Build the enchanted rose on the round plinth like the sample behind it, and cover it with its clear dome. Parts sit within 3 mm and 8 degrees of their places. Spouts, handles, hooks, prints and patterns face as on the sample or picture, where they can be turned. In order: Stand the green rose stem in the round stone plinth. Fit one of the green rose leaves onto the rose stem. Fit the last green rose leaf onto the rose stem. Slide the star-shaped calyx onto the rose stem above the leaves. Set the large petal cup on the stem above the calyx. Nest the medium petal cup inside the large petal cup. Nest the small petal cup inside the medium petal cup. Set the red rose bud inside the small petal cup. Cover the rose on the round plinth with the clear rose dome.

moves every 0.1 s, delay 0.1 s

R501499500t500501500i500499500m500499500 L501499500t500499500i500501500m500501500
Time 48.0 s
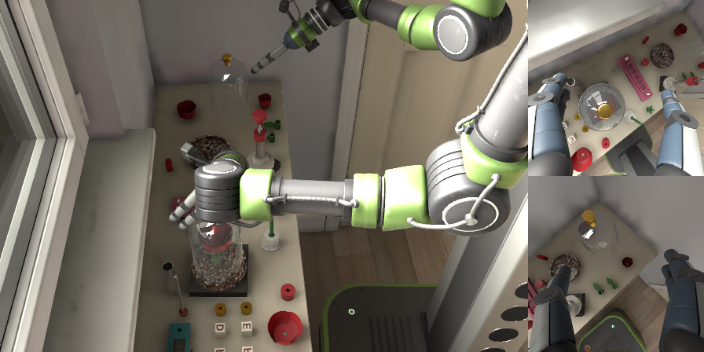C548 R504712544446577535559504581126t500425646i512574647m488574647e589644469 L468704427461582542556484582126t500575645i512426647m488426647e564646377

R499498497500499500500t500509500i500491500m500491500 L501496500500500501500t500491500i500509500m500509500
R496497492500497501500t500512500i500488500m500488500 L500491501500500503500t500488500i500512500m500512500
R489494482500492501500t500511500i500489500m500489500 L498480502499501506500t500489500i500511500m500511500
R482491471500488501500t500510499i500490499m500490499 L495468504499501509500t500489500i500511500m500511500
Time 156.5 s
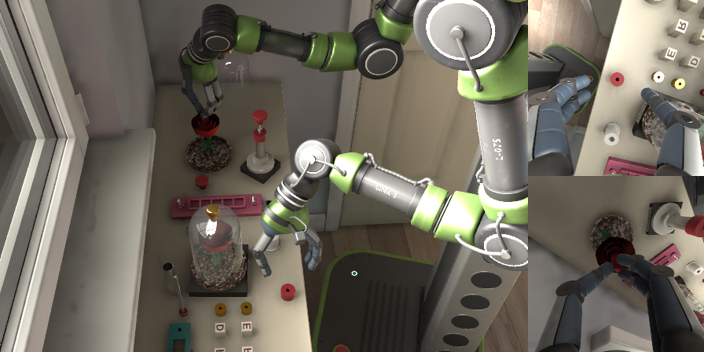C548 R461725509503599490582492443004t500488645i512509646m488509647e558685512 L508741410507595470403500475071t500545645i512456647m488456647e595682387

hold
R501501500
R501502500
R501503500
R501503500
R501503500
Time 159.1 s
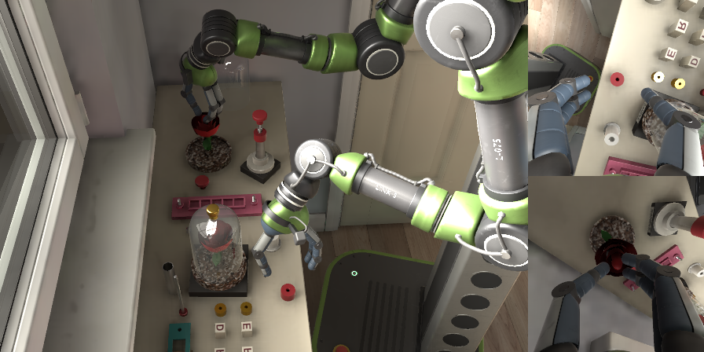C548 R461727509503599490582492443020t500481646i512518646m488518646e559686511 L508741410508595470403500475071t500545645i512456647m488456647e595682387

R505476520504501498500t500474500i500527500m500527500
R507475536507502496500t500473500i500528500m500528500
R509476550511503495500t500473500i500527500m500527500
R511481559513504494500t500481499i500519499m500519499
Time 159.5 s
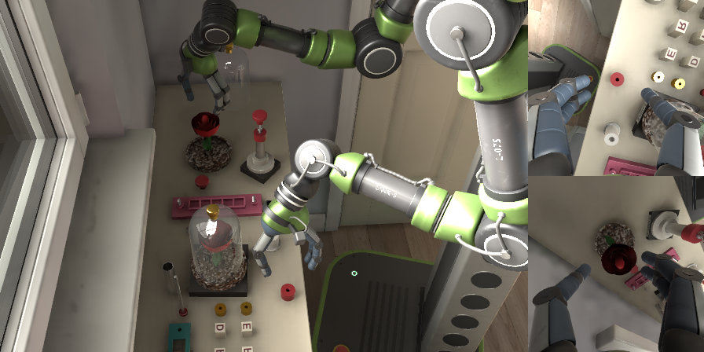C548 R462721515505600493581492442079t500451646i512548647m488548647e558685512 L508741410507595470403500475071t500545645i512456647m488456647e595682387

R513484564515505493500
R513488565515505492500
R513489566516505492500i500502500m500502500
R513492563515504492500
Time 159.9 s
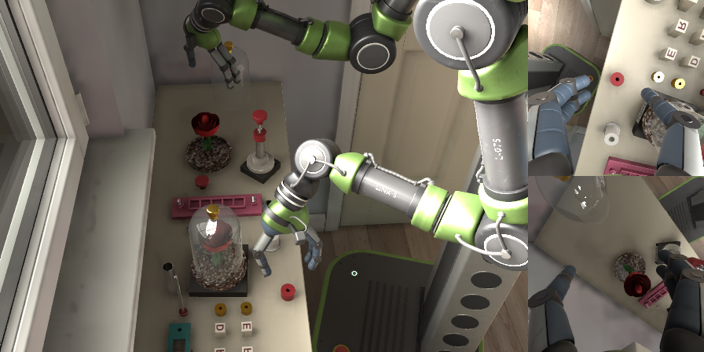C548 R466715536512599508577495437116t500433645i512566646m488566646e556684516 L508741410507595470403500475071t500545645i512456647m488456647e595682387

R512494559513504493500
R510498548510503495500
R508503534506502497500
R506505520504501498500
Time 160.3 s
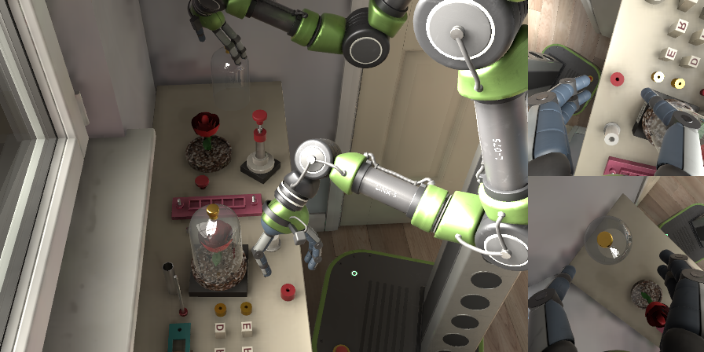C548 R470713556522595522574499433118t500432645i512567647m488567647e554683519 L508741410507595470403500475071t500545645i512456647m488456647e595682387

hold
hold
hold
hold
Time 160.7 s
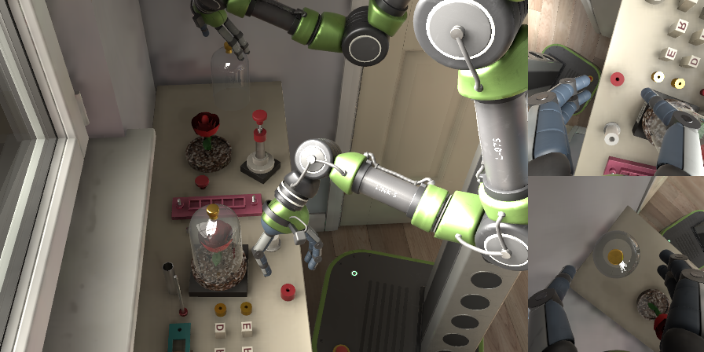C548 R472714561524594525573500432118t500432645i512567647m488567647e554684520 L508741410507595470403500475071t500545645i512456647m488456647e595682387

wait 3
R501504501
R502510501
R503519502
R504524503500499501500
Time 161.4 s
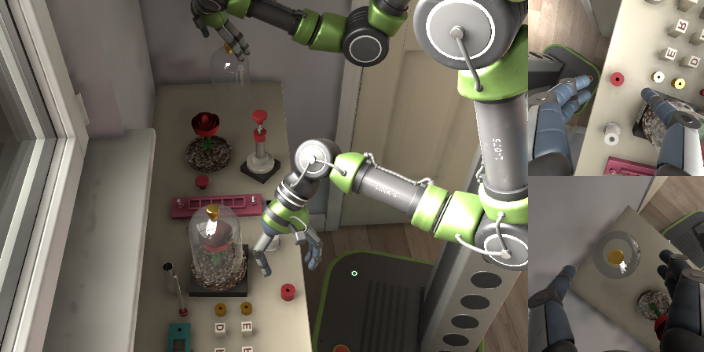C548 R472716562524594525573500432118t500432645i512567647m488567647e554684520 L508741410507595470403500475071t500545645i512456647m488456647e595682387

R504526503
R504524503
R503521503
R503520503
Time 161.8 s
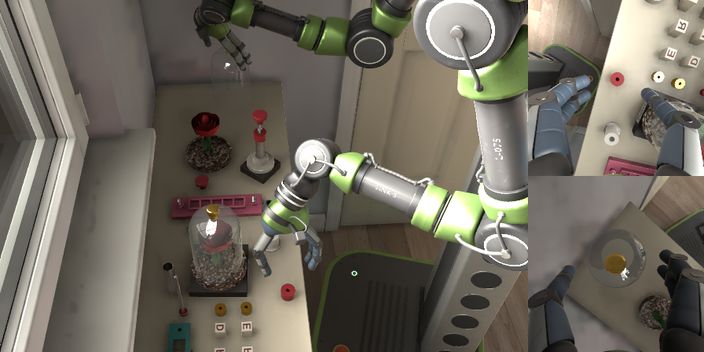C548 R473724563523594525574500432118t500432645i512567647m488567647e557685520 L508741411507595470403500475071t500545645i512456647m488456647e595682387

R503520503
R504520502
R504518502
R503514502
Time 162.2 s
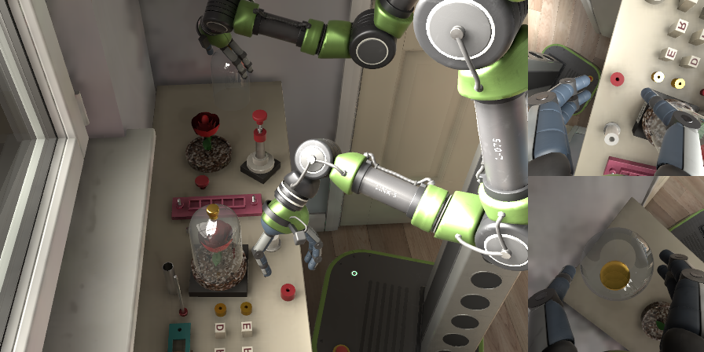C548 R474731564523594525574500432118t500432645i512567647m488567647e558685520 L508741411507595470403500475071t500545645i512456647m488456647e595682387

R502508501
R501504501
R501501500
Rt500505500i500496500m500496500
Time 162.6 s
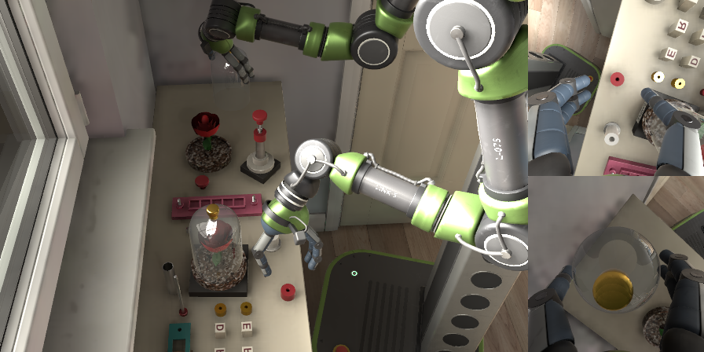C548 R474735564523594525574500433118t500432645i512567647m488567647e559685520 L508741411507595470403500475071t500545645i512456647m488456647e595682387

Ri500495500m500495500
Rt500505500i500495500m500495500
Rt500505500i500495500m500495500
Rt500505500i500495500m500495500
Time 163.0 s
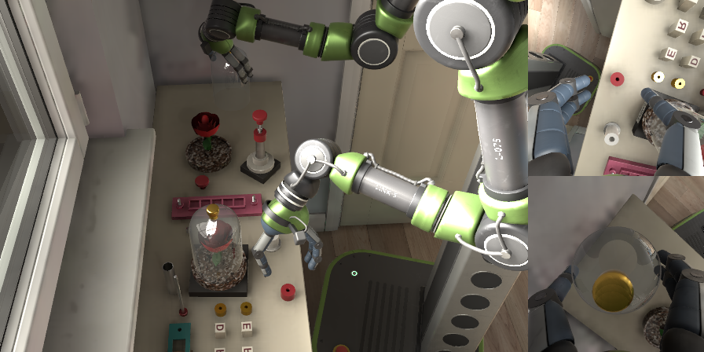C548 R474735564523594525574500433105t500439645i512561647m488561647e559685520 L508741411507595470403500475071t500545645i512456647m488456647e595682387

Rt500505500i500495500m500495500
Rt500505500i500495500m500495500
Rt500505500i500495500m500495500
Rt500501500i500499500m500499500
Rt500506501i500497501m500496501
Rt500510501i500493501m500493501
Rt500513501i500490501m500490501
R501498500
R501494500t500512501i500489501m500489501
R500487498
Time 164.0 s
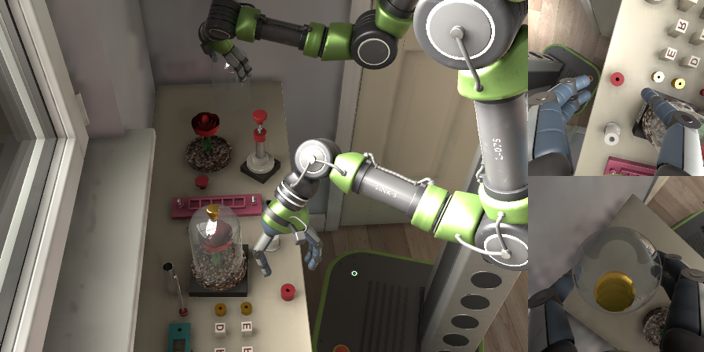C548 R474735564523594525574500433095t500445645i512556647m488557647e559685520 L508741411507595470403500475071t500545645i512456647m488456647e595682387

R499476493
R497465486500498500500
R495455476500497500500
R493450467500496500500
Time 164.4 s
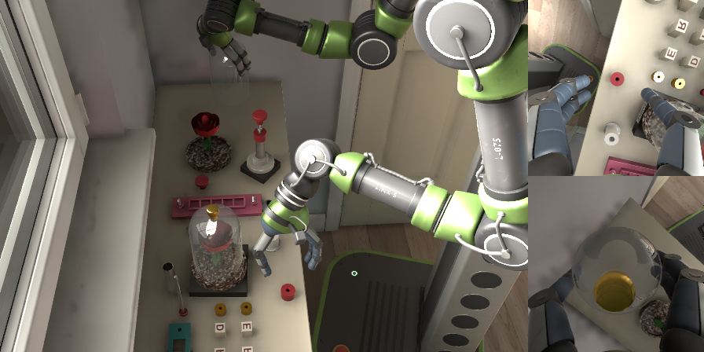C548 R474727561522594525574500433095t500445645i512556647m488556647e559685520 L508741411508595470403500475071t500545645i512456647m488456647e595682387

R492449460500495500500
R491451457500494499500
R491454454500493499500
R491457452500493500500
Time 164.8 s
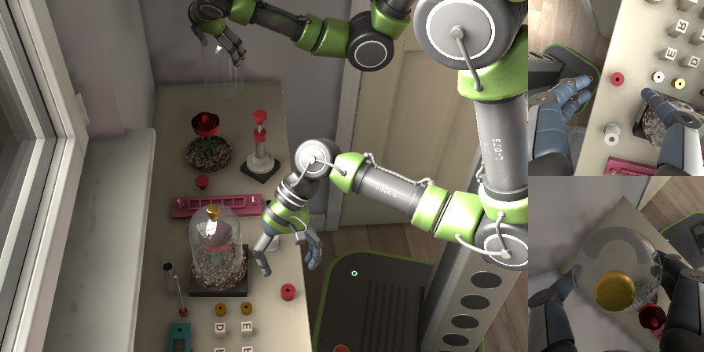C548 R470710548521594527578500438094t500445645i512556647m488556647e555684517 L508741410508595470403500475071t500545645i512456647m488456647e595682387

R491461448500493500500
R490466445499492500500
R489473442499492500500
R489481441500492499500
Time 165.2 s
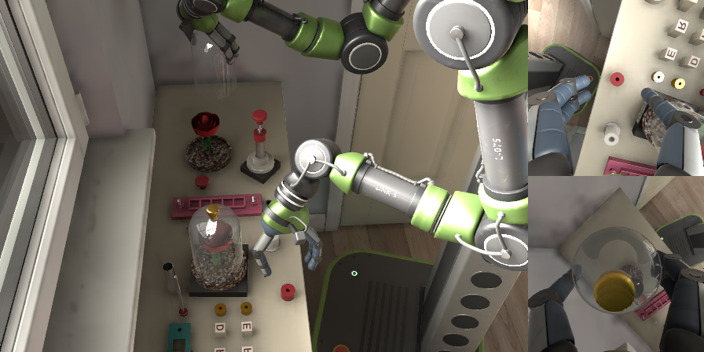C548 R467698531518594529584500445094t500445645i512556647m488556647e550682512 L508741410508595470403500475071t500545645i512456647m488456647e595682387

R490492444500493500500
R490501450500494500500
R494508464
R496510477499498500500
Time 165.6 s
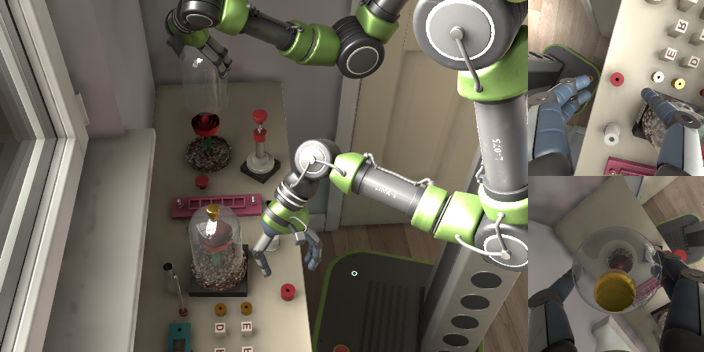C548 R462695512516594530588500452094t500445645i512556647m488556647e546679505 L508741410508595470403500475071t500545645i512456647m488456647e595682387

R499508490499499500500
hold
hold
R501499500
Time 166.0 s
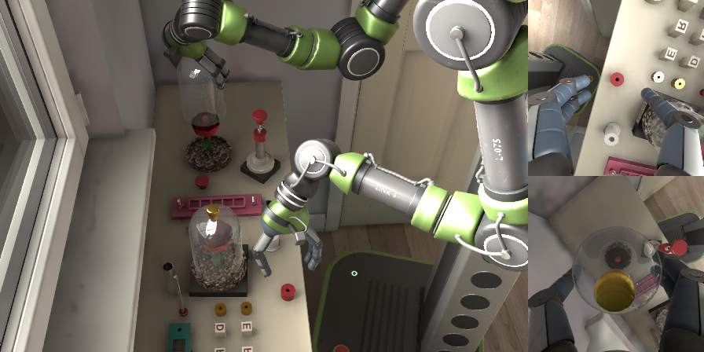C548 R462698508516594530589500453094t500445645i512556647m488556647e545679503 L508741410508595470403500475071t500545645i512456647m488456647e595682387

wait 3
R501505501
R500513501
R501523501
R501530501
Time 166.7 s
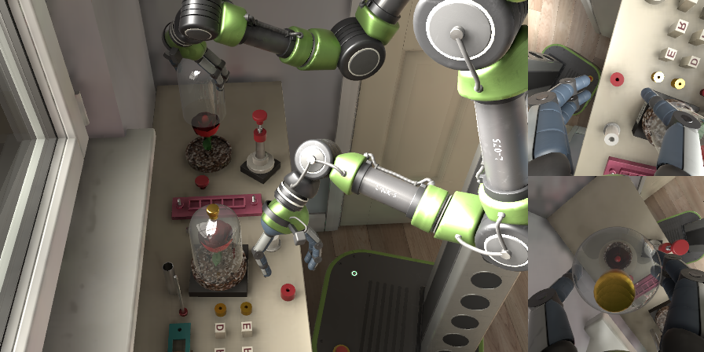C548 R461699508516594530589500454094t500445645i512556647m488556647e546679503 L508741410508595470403500475071t500545645i512456647m488456647e595682387

R501535501
R501537500
R501537500
R501536500
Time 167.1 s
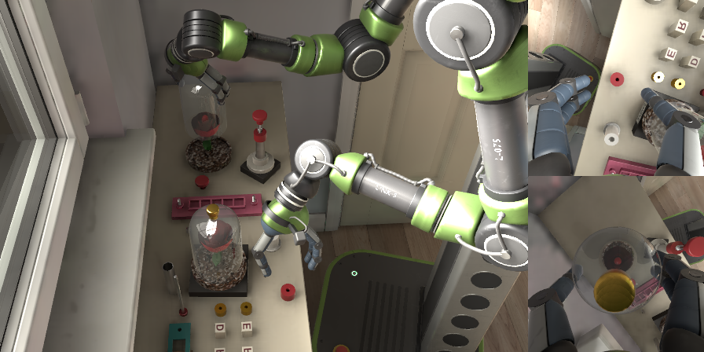C548 R461711508516594530588500453094t500445645i512556647m488556647e549681504 L508741410507595470403500475071t500545645i512456647m488456647e595682387

R502536500
R502535500
R501528500
R501520500
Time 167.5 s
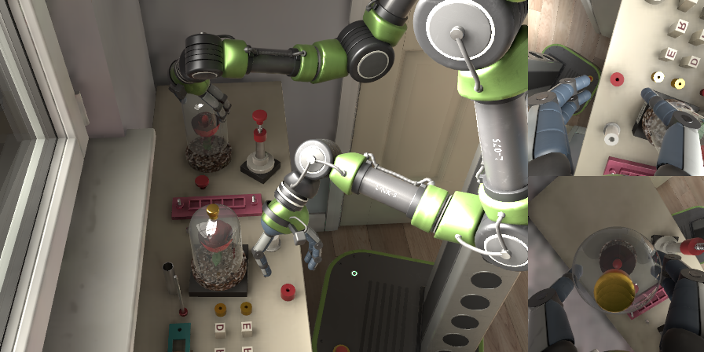C548 R461723508516594530588500453094t500445645i512556647m488556647e551682504 L508741410507595470403500475071t500545645i512456647m488456647e595682387

R501512500
R501509500
R501507501
R501507501
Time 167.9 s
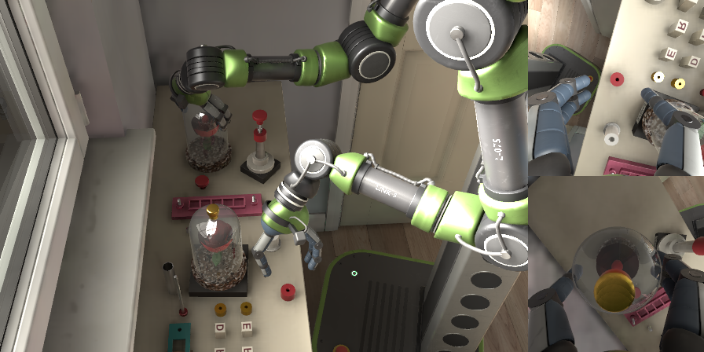C548 R461729508516594530588500453094t500445645i512556647m488556647e552682504 L508741410508595470403500475071t500545645i512456647m488456647e595682387

R501506501
R501505500
hold
hold
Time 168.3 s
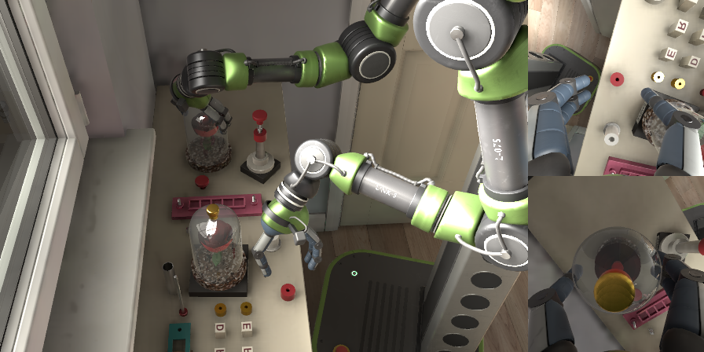C548 R461732508516594530589500453094t500445645i512556647m488556647e552682504 L508741410508595470403500475071t500545645i512456647m488456647e595682387

hold
Rt500509501i500492501m500492501
Rt500503500i500497500m500497500
Rt500499500i500501500m500501500
Rt500498500i500502500m500502500
Rt500497500i500503500m500503500
Rt500496500i500504500m500504500
Rt500491500i500508500m500507500
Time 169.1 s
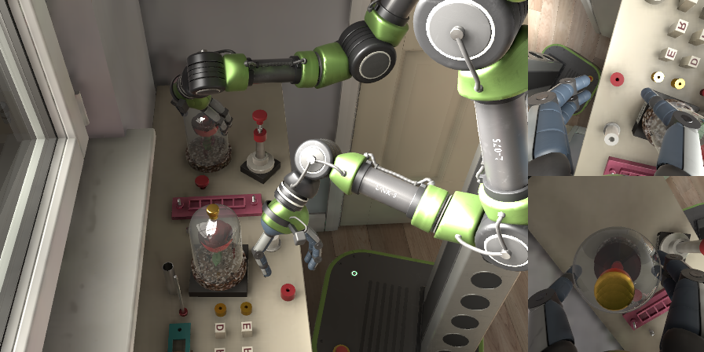C548 R461732508516594530589500453100t500441645i512559647m488559647e552682504 L508741410508595470403500475071t500545645i512456647m488456647e595682387

Ri500506500
Rt500495500
Rt500499500
hold
R501494499
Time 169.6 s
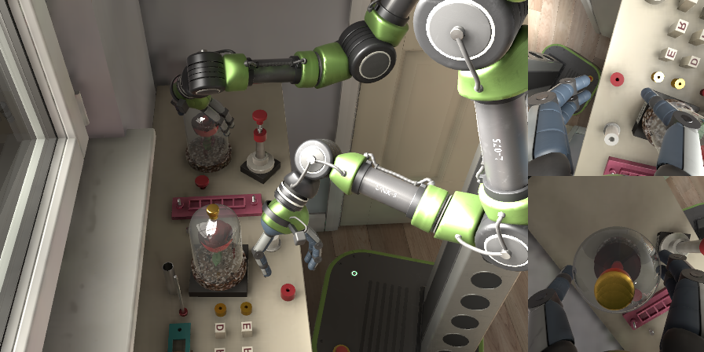C548 R461732508516594530589500453115t500433645i512565647m488565647e552682504 L508741410508595470403500475071t500545645i512456647m488456647e595682387

R500487498
R499475497
R498466495
R498460494
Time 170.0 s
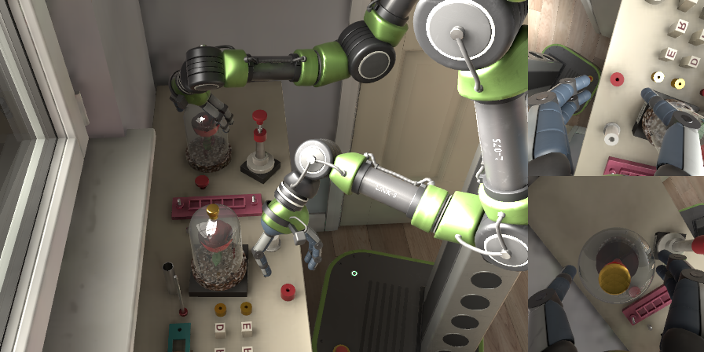C548 R461727507516594530589500453115t500433645i512565647m488565647e551682504 L508741410508595470403500475071t500545645i512456647m488456647e595682387

R500457494
R510455495
R523454496
R536458498
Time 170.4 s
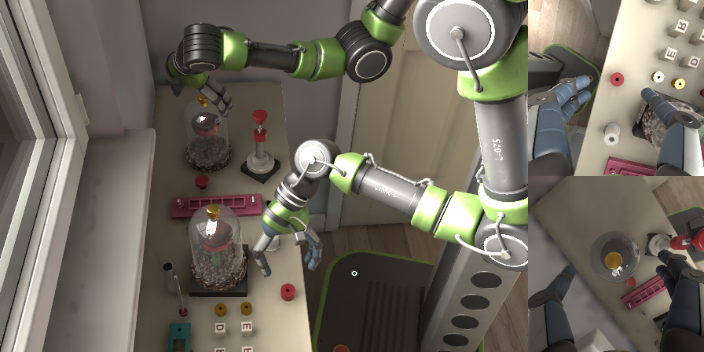C548 R462713505516594530589500454115t500433645i512565647m488565647e549681503 L508741410508595470403500475071t500545645i512456647m488456647e595682387

R542465500
R537475501
R527484501
R515492501
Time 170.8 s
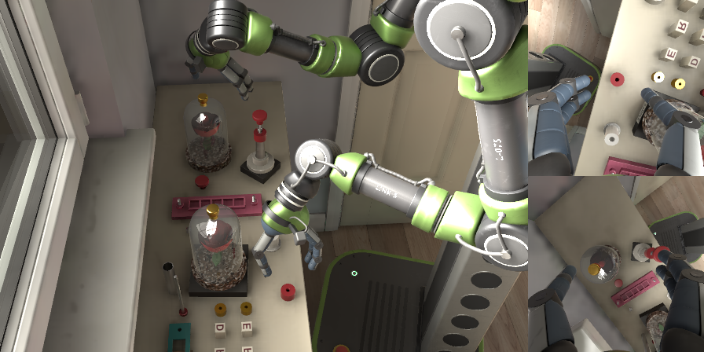C548 R474701505515594530589500454115t500433645i512565647m488565647e556684504 L508741410507595470403500475071t500545645i512456647m488456647e595682387

hold
hold
hold
hold
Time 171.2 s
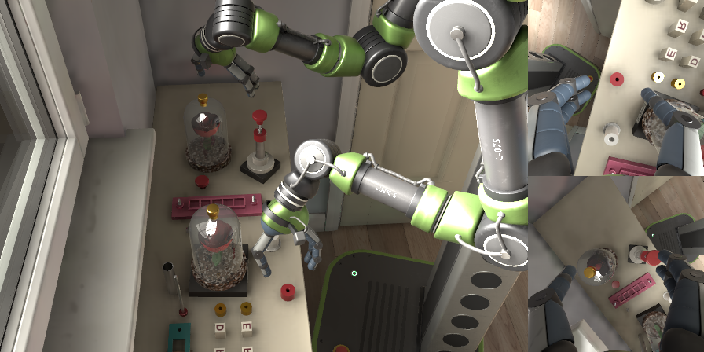C548 R476700505516594530589500454115t500433645i512565647m488565647e558685504 L508741410508595470403500475071t500545645i512456647m488456647e595682387

hold
R501499500
hold
hold
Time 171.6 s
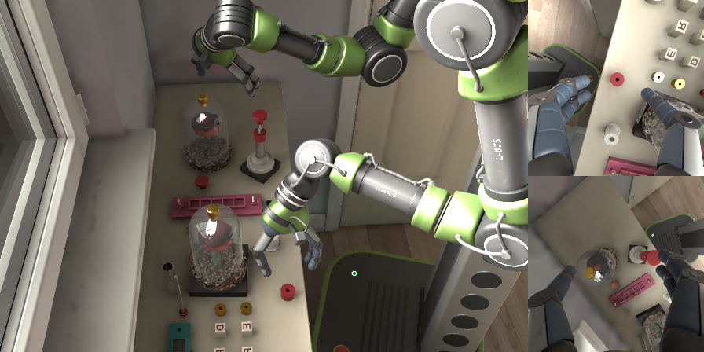C548 R476700505516594530589500453115t500433645i512565647m488565647e557685504 L508741410507595470403500475071t500545645i512456647m488456647e595682387

hold
hold
hold
hold
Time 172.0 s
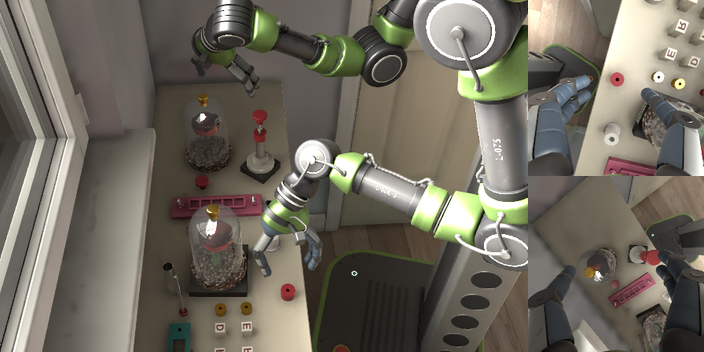C548 R476700505516594530589500453115t500433645i512565647m488565647e557685504 L508741410508595470403500475071t500545645i512456647m488456647e595682387

done
